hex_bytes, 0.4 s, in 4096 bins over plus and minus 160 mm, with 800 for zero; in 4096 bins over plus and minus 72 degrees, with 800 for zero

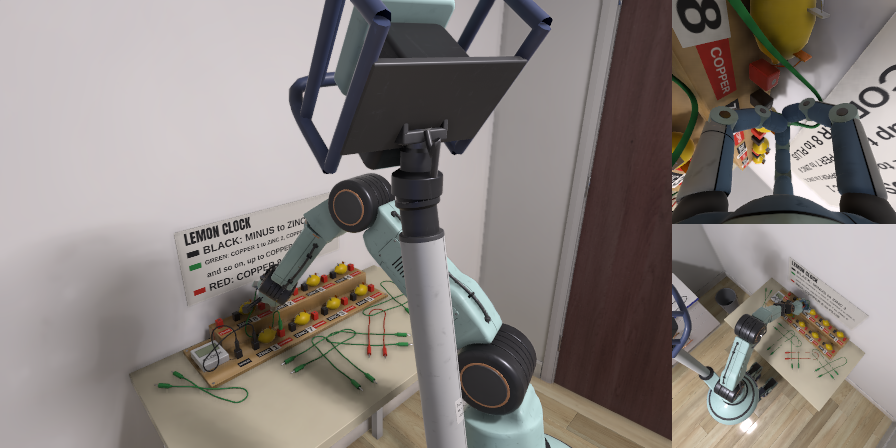R -225 597 1076, -25 51 82, -9 -86 51, 2, tips 0 -5 125, 11 0 133, -10 4 133. Base. Camera 697, -1 34 94, 100 4 0

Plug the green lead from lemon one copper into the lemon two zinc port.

80187D7BC800800800FFF800800800800800800800800800800800800
